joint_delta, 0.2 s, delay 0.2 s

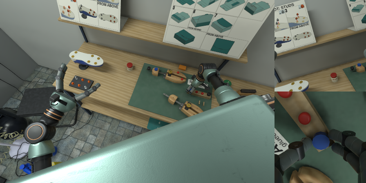R joints 9 34 56 36 -70 -132, 409 -533 51, 0 -1 -100, -39 92 -1, 26, tips 0 -21 146, 12 20 147, -12 25 147. L joints -21 8 124 92 -40 -5, 467 99 428, 71 -70 10, -65 -70 -31, 126, tips 0 75 145, 12 -74 147, -12 -74 147. Torso joints 920. Base. Camera 113 -22 863, 44 -15 -88, -33 -95 0

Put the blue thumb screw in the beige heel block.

R501500499499501500482t500506497i500496498m500492497 B500500500
